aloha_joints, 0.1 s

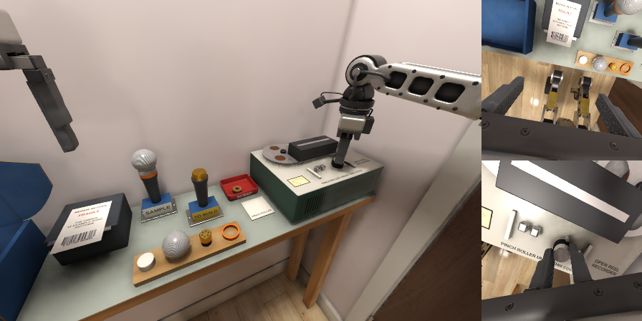R joints 132 71 -122 87 -78 98 153, 422 -452 894, 0 0 -100, 64 -77 0, 24. L joints 146 30 -114 92 -43 98 -125, 381 132 1049, 0 0 -100, 0 -100 0, 110. Torso joints 236. Base. Camera 123 -35 1134, 80 -34 -50, -39 -92 0
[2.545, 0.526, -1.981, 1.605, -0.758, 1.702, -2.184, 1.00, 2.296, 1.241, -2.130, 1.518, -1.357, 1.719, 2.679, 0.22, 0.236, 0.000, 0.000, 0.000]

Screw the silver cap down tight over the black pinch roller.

[2.545, 0.526, -1.981, 1.605, -0.758, 1.702, -2.184, 1.00, 2.297, 1.239, -2.129, 1.516, -1.361, 1.724, 2.673, 0.35, 0.236, 0.000, 0.000, 0.000]
